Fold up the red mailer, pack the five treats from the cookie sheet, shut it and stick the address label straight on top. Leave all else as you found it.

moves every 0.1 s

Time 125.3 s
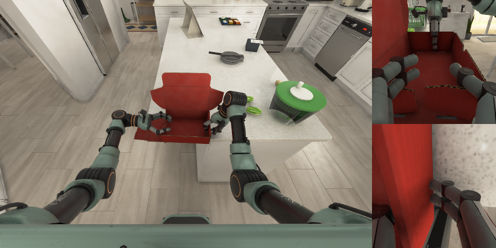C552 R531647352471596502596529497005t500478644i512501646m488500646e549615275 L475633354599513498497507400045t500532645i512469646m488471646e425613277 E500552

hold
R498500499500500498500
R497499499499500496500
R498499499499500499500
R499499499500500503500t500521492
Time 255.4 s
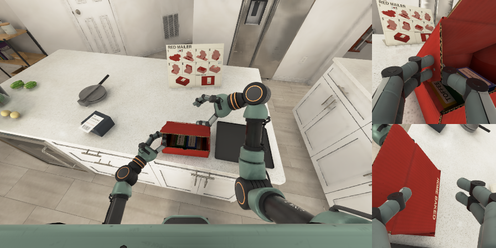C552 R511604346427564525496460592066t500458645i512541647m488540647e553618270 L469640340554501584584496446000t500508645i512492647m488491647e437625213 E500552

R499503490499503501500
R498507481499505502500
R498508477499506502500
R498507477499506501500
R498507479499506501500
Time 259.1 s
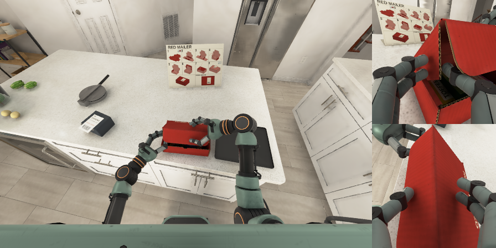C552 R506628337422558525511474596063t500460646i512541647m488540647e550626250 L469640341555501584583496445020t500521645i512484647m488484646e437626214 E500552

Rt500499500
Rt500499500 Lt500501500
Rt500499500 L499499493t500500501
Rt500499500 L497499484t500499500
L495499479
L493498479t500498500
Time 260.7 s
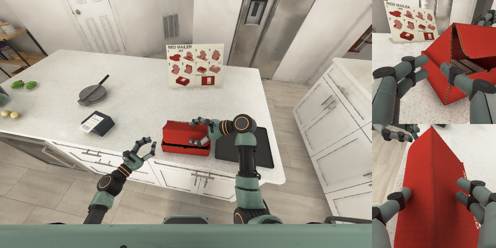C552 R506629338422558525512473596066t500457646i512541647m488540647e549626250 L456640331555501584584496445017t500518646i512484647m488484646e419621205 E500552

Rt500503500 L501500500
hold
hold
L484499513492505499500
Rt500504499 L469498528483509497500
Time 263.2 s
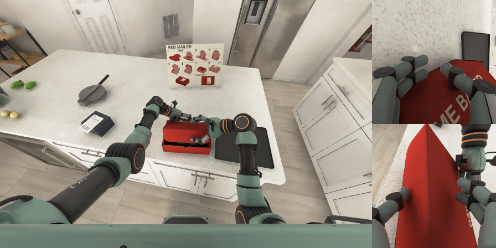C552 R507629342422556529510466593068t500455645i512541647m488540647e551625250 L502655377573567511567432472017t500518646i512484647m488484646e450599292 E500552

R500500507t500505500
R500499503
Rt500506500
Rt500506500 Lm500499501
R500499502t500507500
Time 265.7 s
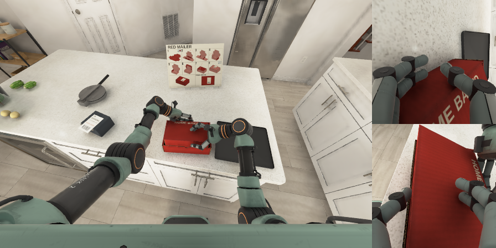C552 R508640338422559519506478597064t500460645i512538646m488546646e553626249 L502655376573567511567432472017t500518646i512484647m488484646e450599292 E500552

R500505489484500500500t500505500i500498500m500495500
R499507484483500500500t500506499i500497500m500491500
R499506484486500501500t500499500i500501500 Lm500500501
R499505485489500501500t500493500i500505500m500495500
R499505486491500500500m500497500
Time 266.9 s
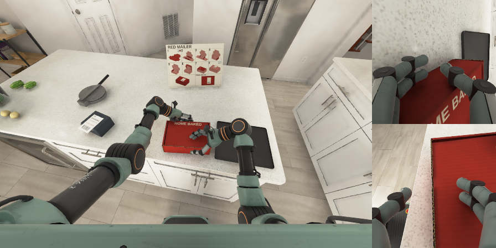C552 R507643330421561503507503600068t500458645i512541647m488546647e553626250 L502655376573567511567431472017t500518646i512484647m488483646e450600292 E500552

R502474497501501499500i500488500m500488500 L490482505t500495500i500505500
R512468499516504498500t500512500i500488500m500488500 L488477507t500495500i500506500m500505500
R521474498526507497500t500510500i500490500m500488500 L487478504501500501500t500495500i500505500m500505500
R521481497524506497500t500504500i500495500m500489500 L483477498503498504500t500495500i500506500m500505500
R517486498519505496500t500504500i500496500m500495500 L479477493505496506500t500495500i500505500m500505500
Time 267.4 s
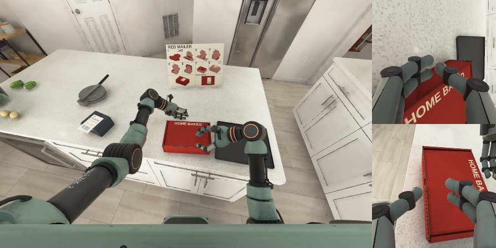C552 R514630329425560526514476596032t500475645i512524647m488526647e559627240 L495645379571569514569434472000t500509646i512492647m488492647e447601291 E500552

R515489500517505496500t500501500i500499500m500499500 L477478492506495506500t500495498i500504498m500504498
R515490501518506495500t500507499i500494499m500496499 L474477491506494507500t500486493i500511495m500511495
R519489501521507493500t500501500i500499500m500499500 L468475486507494509500t500478487i500518491m500518491
R524488501524508491500t500507498i500494498m500493498 L463473481508493510500t500479488
R528488501526509489500t500498501i500501501m500499501 L459471476509492512500t500487493i500511495m500510495
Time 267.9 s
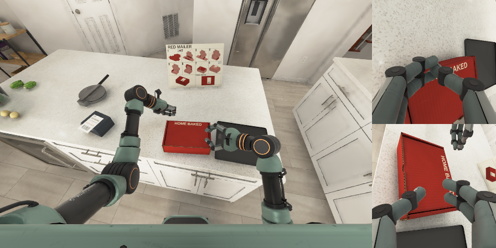C552 R525624331437553556519440578024t500479645i512520646m488522646e568627226 L479632373558576531582449473000t500502643i512498645m488498645e444612279 E500552

R531489503528511486500 L454469471510491514500t500494497i500505498m500504498
R532490504529513483500i500503501m500502501 L452470469511491514500t500501500i500499500m500499500
R533491505528514481500 L450472468510491515500t500502500i500499500m500498501
R532492506526515480500 L450473467509491515500
R533495508524517479500 L449473466510490515500
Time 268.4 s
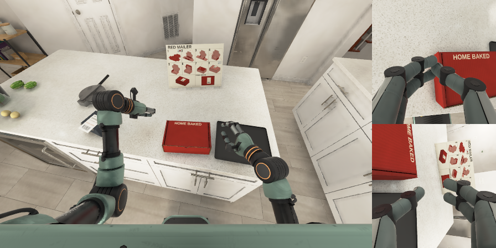C552 R543619335468530590506406534027t500478646i512522647m488522647e571622206 L452616357529579554596477482000t500505644i512496646m488496646e433621265 E500552

R523497505516513485500 L451475467510491515500
R510499501 L451476466509491516500
R502500500502502499500 L466483476506493511500
L485492489
Lm500501500
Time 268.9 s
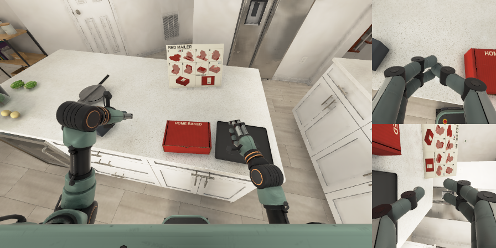C552 R550617337482520596496402520027t500477646i512522647m488522647e566622203 L432606344505574567600499493000t500505644i512496646m488496646e415621254 E500552

hold
hold
hold
Lt500499500
R500499497 L499498497
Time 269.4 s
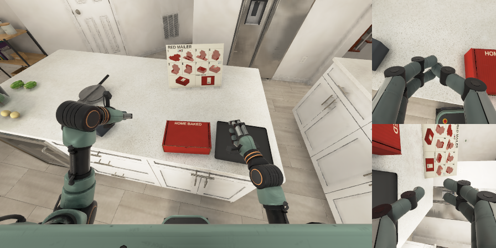C552 R550618337482520596496402520027t500477646i512522647m488522647e565622202 L432606344505575566600499493000t500505644i512496646m488496646e414621254 E500552

R500499498 L500499498
hold
hold
hold
hold
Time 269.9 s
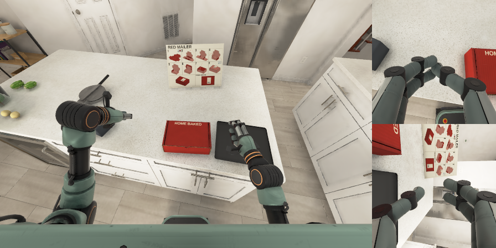C552 R550618336482520596497402520027t500477646i512522647m488522647e565622202 L432606344505575566600499493000t500505644i512496646m488496646e414621254 E500552

Li500501500 B500503500
B499509499
Lt500498500 B498515498
B498520497
B497524497
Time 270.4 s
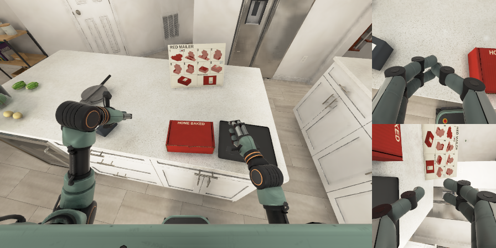C552 R549618336482520596497402520027t500477646i512522647m488522647e566622202 L432606344505575566600500493000t500504645i512496646m488496646e415621254 E500552

B496530497
Li500502499 B496534496
B496539495
L498499499 B495543494
B495547494
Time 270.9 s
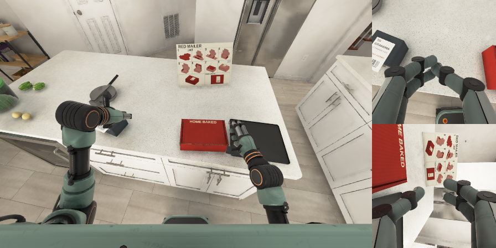C552 R549618336482520596497402520027t500477646i512522647m488522647e567622203 L432606344505575566600500493000t500504645i512496646m488496646e416621254 E500552

B494553494
B494555493
B494560492
B493562492
Lt500499499 B493564492
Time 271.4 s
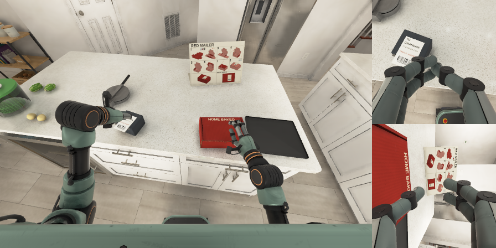C552 R550618336482520596497402520027t500477646i512522647m488522647e569622203 L432606344505575566600499493000t500504645i512496646m488496646e417621254 E500552

B493568492
Lm500501499 B493570492
Li500501500 B492570491
B492573491
B492574491
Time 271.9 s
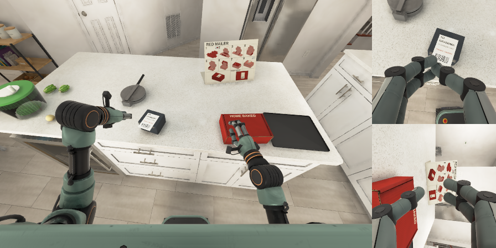C552 R549618336482520596497402520027t500477646i512522647m488522647e569622203 L432606344505575566600500493000t500504644i512496646m488496646e417621254 E500552

B492574491
B492572491
Li500502499 B492573491
B492572491
B492573491
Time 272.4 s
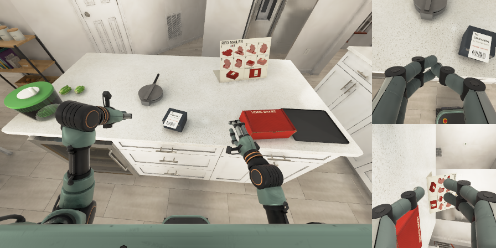C552 R550618337482520596497402520027t500477646i512522647m488522647e565622202 L432606344505575566600499493000t500504644i512497646m488496646e414621254 E500552

Lm500501500 B493571491
B493567491
B493568491
B493564492
B493561493
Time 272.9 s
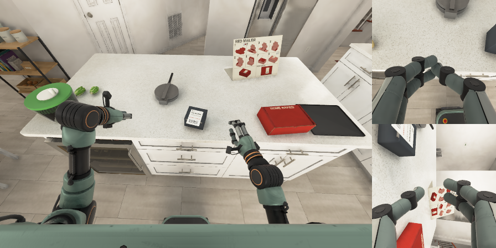C552 R550618336482520596496402520027t500477646i512522647m488522647e569622203 L432606344505575566600499493000t500505644i512497646m488496646e417621254 E500552

B493557493
B494554493
B495550494
B495546495
Li500501500 B495541495
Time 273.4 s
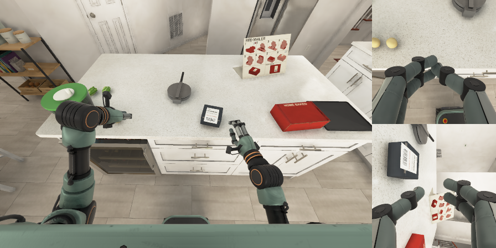C552 R550618336482520596496402520027t500477646i512522647m488522647e568622203 L432606344505575566600499493000t500505644i512497646m488496646e417621254 E500552

B496537495
B497532496
Li500502499 B497528496
B497522497
B498517498
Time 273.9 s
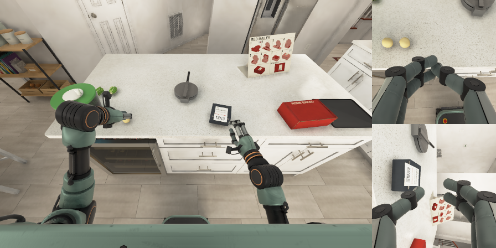C552 R550618336482520596496402520027t500477646i512522647m488522647e567622202 L432606344505575566600499493000t500505644i512497646m488496646e415621254 E500552

Lt500498500 B499512499
B499507499
hold
Lt500499499i500501499
Li500501500
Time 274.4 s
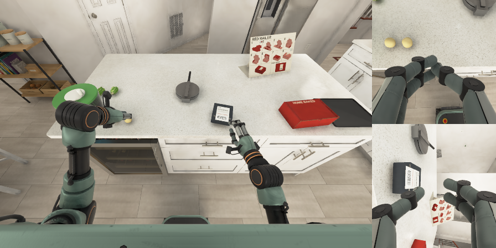C552 R550618336482520596497402520027t500477646i512522647m488522647e565622202 L432606344505575566600499493000t500504645i512496646m488496646e414621254 E500552

hold
Lm500502499
Li500502499
hold
Lt500498500
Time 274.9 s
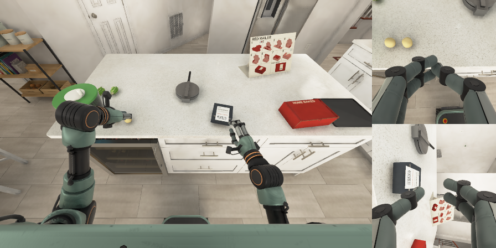C552 R550618336482520596496402520027t500477646i512522647m488522647e565622202 L432606344505575566600499493000t500505644i512497646m488496646e414621254 E500552

hold
hold
R500501499 L500501499m500501500
R500507499e500508500 L500507499t500499499i500501499e500508500
R500515499e500517500 L500515499e500517501
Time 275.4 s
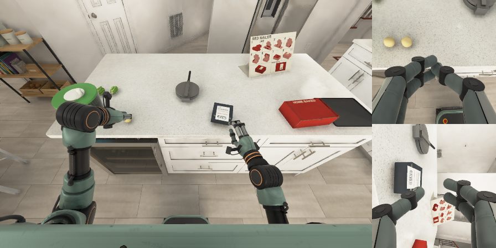C552 R550618336482520596497402520027t500477646i512522647m488522647e565621202 L432607344505575566600499493000t500504645i512496646m488496646e414620254 E500552

R500522499e500521500 L500521499e500522499
R500525499e499521499 L500525499m500502499e501523496
R500523499e499521499 L500524499e501522497
R500519499e500520500 L500519499t500498499i500502499e500520500
R500519499e500520501 L500519498e500520501
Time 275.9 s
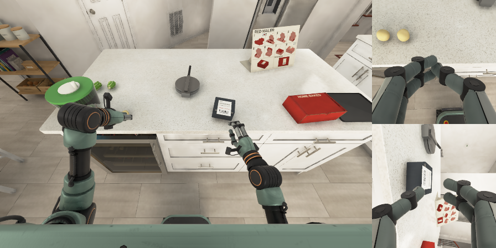C552 R550619336482520596497402520027t500477646i512522647m488522647e565621202 L432608344505575566600499493000t500504644i512496646m488496646e414620252 E500552

R500515499e501520501 L501515498e500519504
R500507499e502515502 L501507499t500498500e500513506
hold
hold
Li500502500
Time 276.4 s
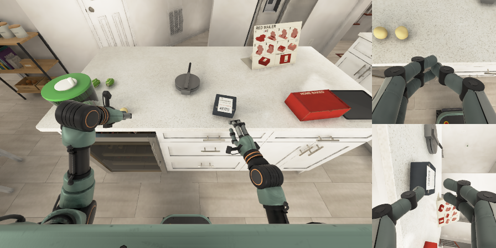C552 R549617336482520596497402520027t500477646i512522647m488522647e565622202 L432606344505575566600499493000t500504645i512496646m488496646e414621254 E500552

Lt500499499i500501500m500501500
hold
hold
Li500502499
hold
hold
Lt500498499m500502499
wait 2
Li500502499
hold
R499506509
R497514521501500500500
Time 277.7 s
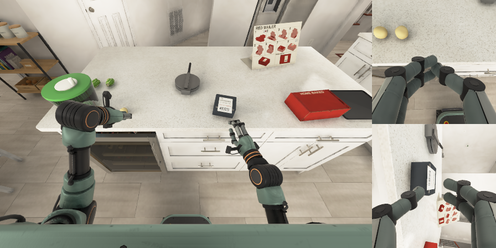C552 R549619338482520596496402520027t500477646i512522647m488522647e564622204 L432606344505575566600499493000t500504645i512496646m488496646e414621254 E500552

R495518528502500500500
R495519530
R496519530501500500500
R496518527501500500500 L500499498
R497512518
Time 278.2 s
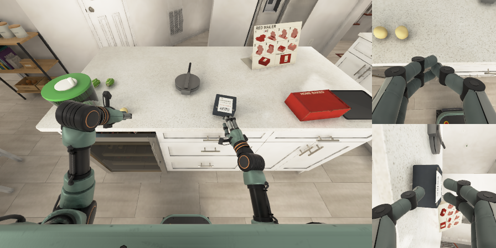C552 R547629354482518597496402517027t500477646i512522647m488522647e558627218 L432606344505575566600499493000t500504645i512496646m488496646e414621254 E500552

hold
hold
hold
hold
hold
hold
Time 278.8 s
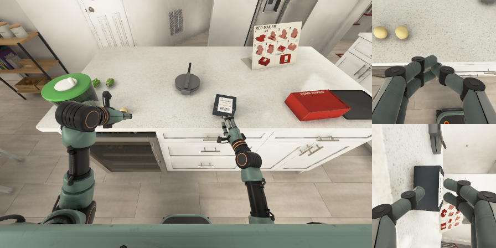C552 R547630356482518597496402517027t500477646i512522647m488522647e557627220 L432606344505575566600499493000t500504645i512496646m488496646e414621254 E500552

hold
hold
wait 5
R503499507
R505500516
R506499519
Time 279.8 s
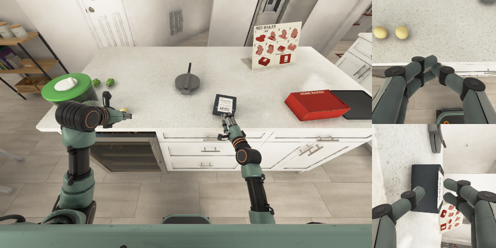C552 R548631361482518597497402517027t500477646i512522647m488522647e559627224 L432606344505575566600499493000t500504645i512496646m488496646e414621254 E500552

R505499519
R505499518
R505499517
R505499517
R505499516
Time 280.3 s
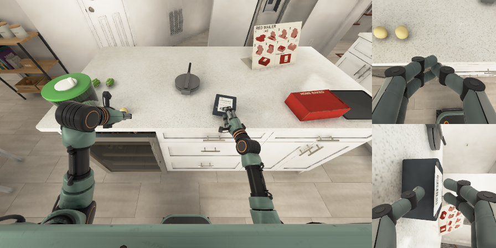C552 R551631371482518597496402517027t500477646i512522647m488522647e562628234 L432606344505575566600499493000t500504645i512496646m488496646e414621254 E500552

R503499510
hold
hold
hold
R500499499
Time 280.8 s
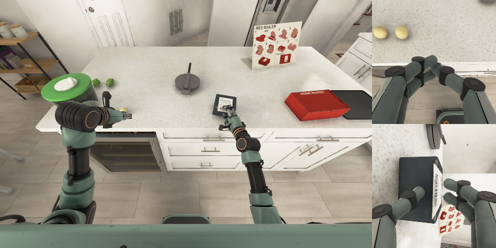C552 R551630373482518597496402517027t500477646i512522647m488522647e562628237 L432606344505575566600499493000t500504645i512496646m488496646e414621254 E500552

Rt500505500i500495500m500495500
hold
Rt500506500i500495500m500495500
Rt500506500i500495500m500495500
Rt500505500i500495500m500495500
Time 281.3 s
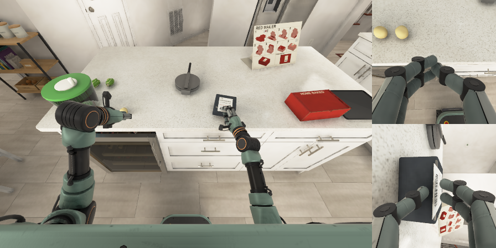C552 R551631373482518597496402517014t500485646i512516647m488516647e562628237 L432606344505575566600499493000t500504645i512496646m488496646e414621253 E500552

Rt500505500i500495500m500495500
Rt500505500i500495500m500494500
Rt500505500i500495500m500494500
Rt500505500i500495500m500494500
Rt500505500i500494500m500494500
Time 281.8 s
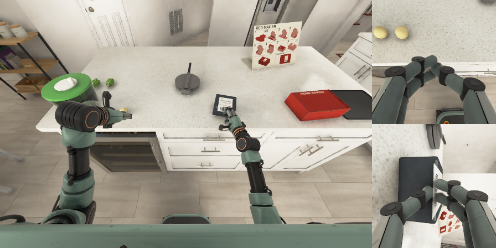C552 R551631373482518597496402517001t500491646i512509647m488509647e562628237 L432606344505575566600499493000t500504645i512496646m488496646e414621253 E500552

Rt500501499i500499499m500498499
Rt500508495i500494496m500493496
Rt500516491i500488494m500487493
Rt500521488i500485493m500484492
Rt500519489
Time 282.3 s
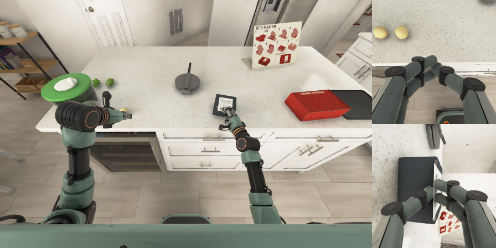C552 R551630373482517597496402517000t500494645i512507646m488507646e562628237 L432606344505575566600499493000t500504645i512496646m488496646e414621253 E500552

hold
Rt500518490
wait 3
R499497494
R499493490
R498491487
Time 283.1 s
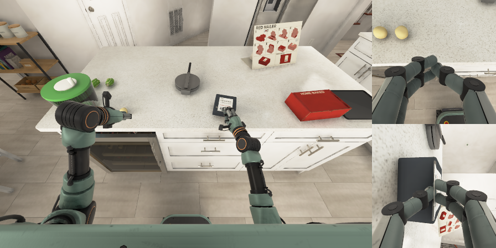C552 R551630372482518597496402517000t500495644i512507646m488507646e562628235 L432606344505575566600499493000t500504645i512496646m488496646e413621253 E500552

R498490487
R497491489
R497490491
R497486488
R497481484t500516491i500485492
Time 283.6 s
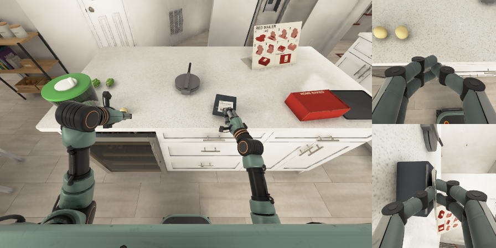C552 R549624365482518597496402517000t500495644i512507646m488507646e560628230 L432606344505575566600499493000t500504645i512496646m488496646e414621253 E500552

R497477483
R496476482
R496477482
R496478483
R496477483
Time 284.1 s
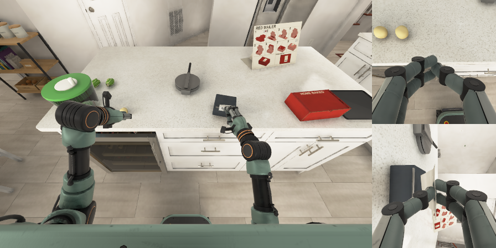C552 R547612356482518597496402517000t500495644i512507646m488507646e558628224 L432606344505575566600499493000t500504645i512496646m488496646e414621254 E500552

R496478483
R496478483
R496479484
R498486489
hold
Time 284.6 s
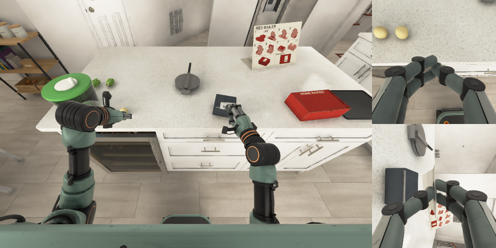C552 R545602348482518597496402517000t500495644i512507646m488507646e553627221 L432606344505575566600499493000t500504645i512496646m488496646e414621254 E500552

hold
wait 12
Ri500485493m500484492
hold
hold
hold
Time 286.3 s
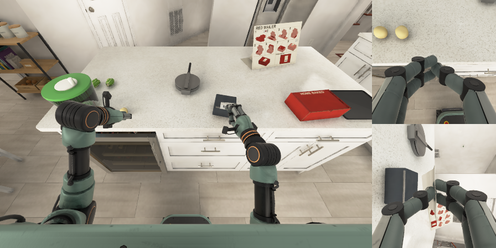C552 R545602348482518597496402517000t500495644i512507646m488507646e553627221 L432606344505575566600499493000t500504645i512496646m488496646e414621254 E500552

hold
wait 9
R502493506500494500500
R505488514500487500500
R510488519500484500500
R512492524500482500500
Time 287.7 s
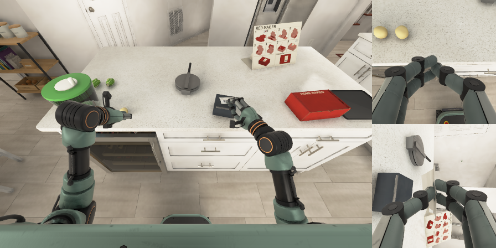C552 R547598355464518592493402516000t500495644i512507646m488507646e577625230 L432606344505575566600499493000t500504645i512496646m488496646e413621254 E500552

R512495527500481500500t500515492
R512497529500481500500
R509497522500485501500
R504497511501492501500
R500498501
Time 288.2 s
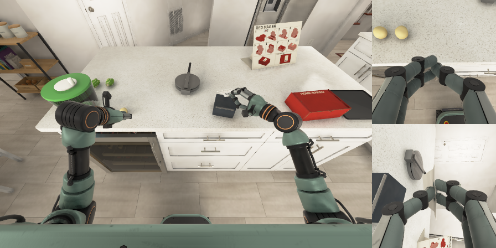C552 R551597366443517580490402514000t500495644i512507646m488507646e597616246 L432606344505575566600499493000t500504645i512496646m488496646e413621253 E500552

hold
hold
hold
hold
R500500500
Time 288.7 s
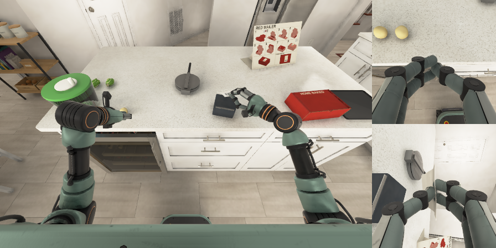C552 R551597366443517580490401514000t500495644i512507646m488507646e597616246 L432606344505575566600499493000t500504645i512496646m488496646e413621253 E500552

hold
hold
hold
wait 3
B501497499
B502491496
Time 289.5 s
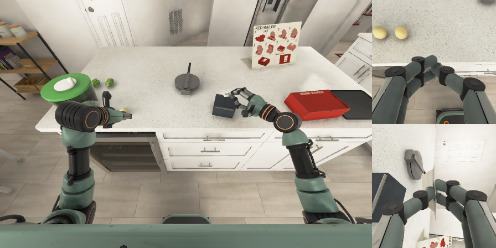C552 R551597366443517580490402514000t500495644i512507646m488507646e597616246 L432606344505575566600499493000t500504645i512496646m488496646e414621253 E500552

B504484492
R503500500 B507476488
B509467484
B511461481
B512454477
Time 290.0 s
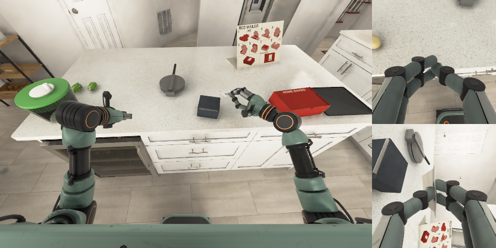C552 R551597366443517580490402514000t500495644i512507646m488507646e594616246 L432606344505575566600499493000t500504645i512496646m488496646e411621252 E500552

B513449474
B514444472
B516439470
B516436469
B517433467
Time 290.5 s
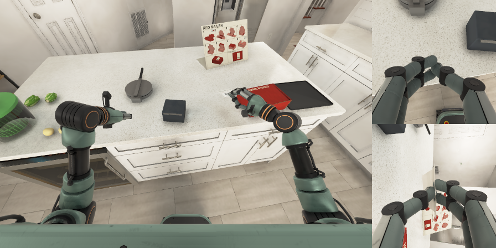C552 R551597366443517580490402514000t500495644i512507646m488507646e593616246 L432606344505575566600499493000t500504645i512496646m488496646e410621251 E500552

B517432466
B517432466
B517431466
B517434467
B516437469
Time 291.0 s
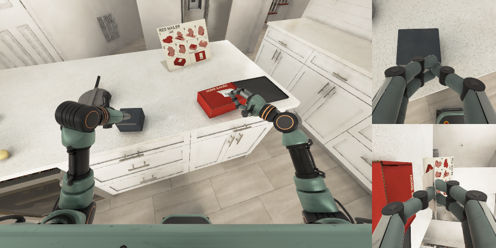C552 R550597366443517580490401514000t500495644i512507646m488507646e592616246 L432606344505575566600500493000t500504645i512496646m488496646e409621251 E500552

B515440470
R498498498 B515443472
B514447474
Rt500514492i500484492m500483491 B512453477
B510461480
